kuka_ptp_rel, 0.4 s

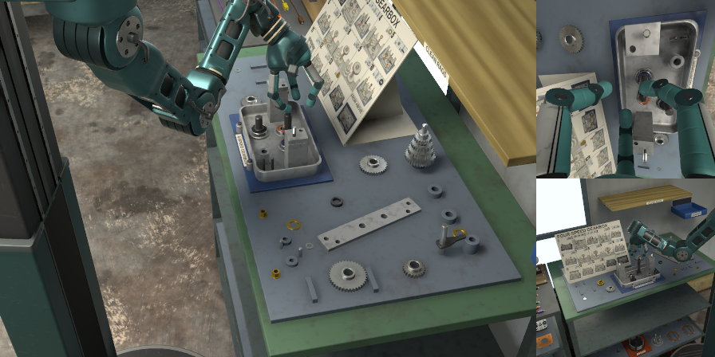R joints -67 30 91 -56 -106 -118, 368 367 1022, 21 -8 -98, -92 33 -22, 40, tips 0 -28 152, 25 14 152, -24 14 152. Torso joints 768. Base. Camera 385 -923 1941, -5 75 -66, 100 6 -1

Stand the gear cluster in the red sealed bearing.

PTP_REL {A1 6.96, A2 0.91, A3 -1.68, A4 5.25, A5 10.13, A6 -6.22}
GRIP(40.1)
